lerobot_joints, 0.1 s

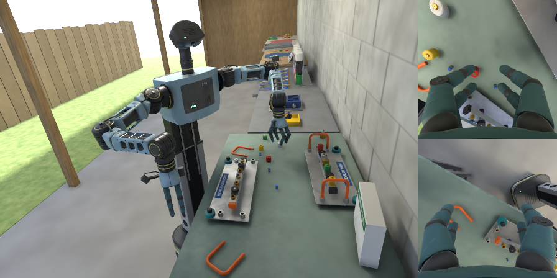R joints 52 73 -51 97 -99 93 44, 458 -416 1031, 0 1 -100, -91 42 0, 112, tips 18 -65 131, 19 65 131, -19 65 131, -19 -65 131. L joints 88 74 -106 122 -101 72 44, 391 280 965, 3 -3 -100, 99 -11 4, 40, tips 19 28 131, 19 -28 131, -19 -28 131, -19 28 131. Torso joints 795. Base. Camera 1156 -749 1607, -73 54 -43, 64 76 -12
{"right_j1.pos": 52.3, "right_j2.pos": 73.4, "right_j3.pos": -50.8, "right_j4.pos": 96.7, "right_j5.pos": -99.4, "right_j6.pos": 93.2, "right_j7.pos": 44.3, "right_grip.pos": 100, "right_thumb_x.pos": 18.5, "right_thumb_y.pos": -64.8, "right_thumb_z.pos": 131.5, "right_index_x.pos": 18.6, "right_index_y.pos": 64.8, "right_index_z.pos": 131.0, "right_middle_x.pos": -18.6, "right_middle_y.pos": 64.5, "right_middle_z.pos": 131.1, "right_ring_x.pos": -18.6, "right_ring_y.pos": -64.7, "right_ring_z.pos": 131.0, "left_j1.pos": 87.6, "left_j2.pos": 74.0, "left_j3.pos": -106.3, "left_j4.pos": 122.2, "left_j5.pos": -101.1, "left_j6.pos": 72.0, "left_j7.pos": 43.7, "left_grip.pos": 35, "left_thumb_x.pos": 18.6, "left_thumb_y.pos": 27.8, "left_thumb_z.pos": 131.3, "left_index_x.pos": 18.6, "left_index_y.pos": -28.0, "left_index_z.pos": 130.6, "left_middle_x.pos": -18.6, "left_middle_y.pos": -27.9, "left_middle_z.pos": 130.9, "left_ring_x.pos": -18.6, "left_ring_y.pos": 27.5, "left_ring_z.pos": 130.7, "t1.pos": 795.4, "forward.pos": 0.0, "left.pos": 0.0, "turn_left.pos": 0.0}

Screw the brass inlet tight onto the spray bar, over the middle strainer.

{"right_j1.pos": 52.3, "right_j2.pos": 73.3, "right_j3.pos": -50.9, "right_j4.pos": 96.6, "right_j5.pos": -99.5, "right_j6.pos": 93.3, "right_j7.pos": 44.3, "right_grip.pos": 100, "right_thumb_x.pos": 18.5, "right_thumb_y.pos": -64.1, "right_thumb_z.pos": 131.0, "right_index_x.pos": 18.6, "right_index_y.pos": 64.2, "right_index_z.pos": 131.0, "right_middle_x.pos": -18.6, "right_middle_y.pos": 64.6, "right_middle_z.pos": 130.7, "right_ring_x.pos": -18.6, "right_ring_y.pos": -64.8, "right_ring_z.pos": 130.9, "left_j1.pos": 86.9, "left_j2.pos": 83.0, "left_j3.pos": -105.1, "left_j4.pos": 114.8, "left_j5.pos": -98.6, "left_j6.pos": 70.3, "left_j7.pos": 41.5, "left_grip.pos": 35, "left_thumb_x.pos": 18.6, "left_thumb_y.pos": 27.8, "left_thumb_z.pos": 131.4, "left_index_x.pos": 18.6, "left_index_y.pos": -28.1, "left_index_z.pos": 130.6, "left_middle_x.pos": -18.6, "left_middle_y.pos": -28.0, "left_middle_z.pos": 130.8, "left_ring_x.pos": -18.6, "left_ring_y.pos": 27.4, "left_ring_z.pos": 130.6, "t1.pos": 795.4, "forward.pos": 0.1, "left.pos": 0.1, "turn_left.pos": 0.0}
